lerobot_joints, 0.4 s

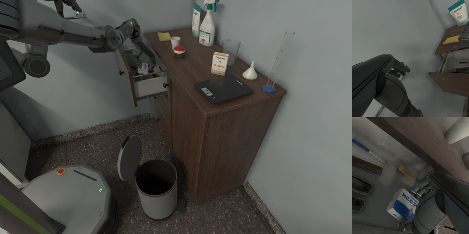R joints 61 0 30 -14 -89 70, 791 -167 771, -29 16 -95, 49 -83 -29, 56, tips 17 15 148, 25 88 149, 4 88 149, -15 88 145, -33 84 130. L joints 39 -12 129 -25 -109 -4, 643 146 1071, 32 9 -94, -95 -4 -32, 114, tips 18 13 147, 25 -124 148, 5 -125 149, -15 -125 145, -33 -123 122. Torso joints 731. Camera -158 -796 1357, 68 29 -67, 39 -92 0
{"right_j1.pos": 61.1, "right_j2.pos": 0.2, "right_j3.pos": 29.8, "right_j4.pos": -13.6, "right_j5.pos": -89.3, "right_j6.pos": 70.3, "right_grip.pos": 49, "right_thumb_x.pos": 17.5, "right_thumb_y.pos": 14.8, "right_thumb_z.pos": 147.8, "right_index_x.pos": 24.8, "right_index_y.pos": 88.0, "right_index_z.pos": 149.0, "right_middle_x.pos": 4.4, "right_middle_y.pos": 88.2, "right_middle_z.pos": 148.8, "right_ring_x.pos": -14.9, "right_ring_y.pos": 87.6, "right_ring_z.pos": 145.0, "right_little_x.pos": -33.0, "right_little_y.pos": 84.4, "right_little_z.pos": 130.2, "left_j1.pos": 39.3, "left_j2.pos": -12.3, "left_j3.pos": 128.5, "left_j4.pos": -25.4, "left_j5.pos": -108.6, "left_j6.pos": -4.4, "left_grip.pos": 100, "left_thumb_x.pos": 17.9, "left_thumb_y.pos": 12.6, "left_thumb_z.pos": 147.0, "left_index_x.pos": 25.1, "left_index_y.pos": -124.1, "left_index_z.pos": 148.4, "left_middle_x.pos": 4.8, "left_middle_y.pos": -124.5, "left_middle_z.pos": 149.1, "left_ring_x.pos": -14.9, "left_ring_y.pos": -125.3, "left_ring_z.pos": 144.6, "left_little_x.pos": -33.4, "left_little_y.pos": -123.0, "left_little_z.pos": 122.4, "t1.pos": 730.9}

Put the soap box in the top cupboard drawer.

{"right_j1.pos": 61.3, "right_j2.pos": 0.3, "right_j3.pos": 29.2, "right_j4.pos": -13.5, "right_j5.pos": -88.9, "right_j6.pos": 70.4, "right_grip.pos": 35, "right_thumb_x.pos": 16.5, "right_thumb_y.pos": 43.8, "right_thumb_z.pos": 142.8, "right_index_x.pos": 24.1, "right_index_y.pos": 71.9, "right_index_z.pos": 145.8, "right_middle_x.pos": 4.8, "right_middle_y.pos": 79.9, "right_middle_z.pos": 146.7, "right_ring_x.pos": -14.3, "right_ring_y.pos": 82.2, "right_ring_z.pos": 144.0, "right_little_x.pos": -32.9, "right_little_y.pos": 84.2, "right_little_z.pos": 130.2, "left_j1.pos": 39.2, "left_j2.pos": -12.3, "left_j3.pos": 128.5, "left_j4.pos": -25.2, "left_j5.pos": -108.6, "left_j6.pos": -4.3, "left_grip.pos": 100, "left_thumb_x.pos": 17.9, "left_thumb_y.pos": 12.6, "left_thumb_z.pos": 147.0, "left_index_x.pos": 25.1, "left_index_y.pos": -124.1, "left_index_z.pos": 148.4, "left_middle_x.pos": 4.8, "left_middle_y.pos": -124.5, "left_middle_z.pos": 149.1, "left_ring_x.pos": -14.9, "left_ring_y.pos": -125.3, "left_ring_z.pos": 144.6, "left_little_x.pos": -33.4, "left_little_y.pos": -122.9, "left_little_z.pos": 122.4, "t1.pos": 690.9}
